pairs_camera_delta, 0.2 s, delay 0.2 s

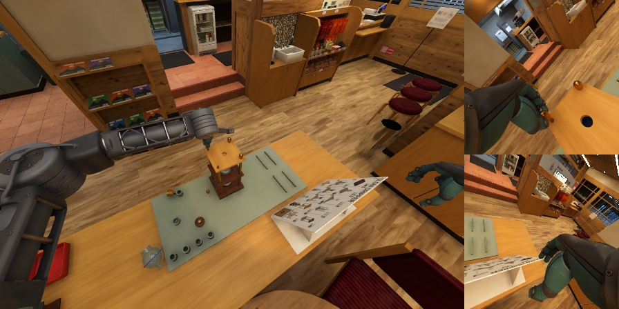R 529 100 436, 0 62 78, 32 -74 59, 62, tips 15 8 125, 23 85 126, 6 85 126, -10 41 66. L -107 -46 660, -10 63 77, 22 77 -60, 7, tips 15 -35 124, 24 -60 126, 6 -53 124, -10 -43 55. Head 13 52. Camera 815, 0 -62 -78

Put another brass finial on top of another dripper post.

R: grip=-1 thumb thumb_x=+0 thumb_y=+0 thumb_z=+0 index index_x=+0 index_y=+0 index_z=+0 middle middle_x=+0 middle_y=+0 middle_z=+0 ring ring_x=+0 ring_y=+0 ring_z=+0 | L: position x=-1 y=+3 z=+4 rotation rx=-0.5 ry=+0.4 rz=-0.3 grip=-7 thumb thumb_x=+3 thumb_y=-7 thumb_z=-2 index index_x=-2 index_y=+8 index_z=-3 middle middle_x=+0 middle_y=+0 middle_z=+1 ring ring_x=+0 ring_y=+1 ring_z=+0 | head pan=-0.2 tilt=+0.1
